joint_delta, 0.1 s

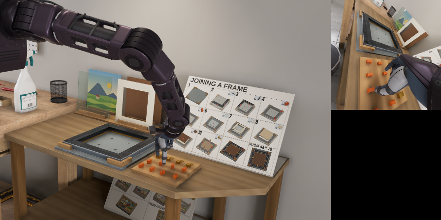R joints 66 80 -118 80 -18 31 72, 349 -416 58, -1 1 -100, 65 76 0, 32, tips 13 8 105, 13 70 106, 5 36 62, -9 34 56, -18 32 51. Torso joints 832. Base. Camera -679 -1005 585, 83 47 -29, 51 -86 6

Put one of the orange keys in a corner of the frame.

R474539508594563347546495t500506500i500496500m500500500r500500499l501500499 B500500500
